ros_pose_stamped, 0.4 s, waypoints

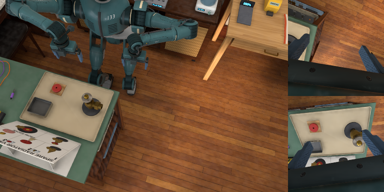R 406 -93 1139, 0 0 -100, 0 100 0, 110. L 344 234 1061, 0 0 -100, 0 100 0, 110. Base. Camera 984 355 2121, -40 -4 -91, -16 99 3
right_pose: {position: {x: 0.4056, y: -0.0932, z: 1.1389}, orientation: {x: 0.000, y: 1.000, z: 0.000, w: 0.000}}
right_gripper: {position: 0.1100}
left_pose: {position: {x: 0.3445, y: 0.2340, z: 1.0609}, orientation: {x: 0.000, y: -1.000, z: 0.000, w: 0.000}}
left_gripper: {position: 0.1100}
base: {forward: 0.0000, left: 0.0000, turn_left: 0.000}

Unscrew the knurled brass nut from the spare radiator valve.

right_pose: {position: {x: 0.4033, y: -0.1019, z: 1.1385}, orientation: {x: 0.000, y: 1.000, z: 0.000, w: 0.000}}
right_gripper: {position: 0.1050}
left_pose: {position: {x: 0.3492, y: 0.2280, z: 1.0597}, orientation: {x: -0.013, y: -1.000, z: 0.000, w: 0.000}}
left_gripper: {position: 0.1070}
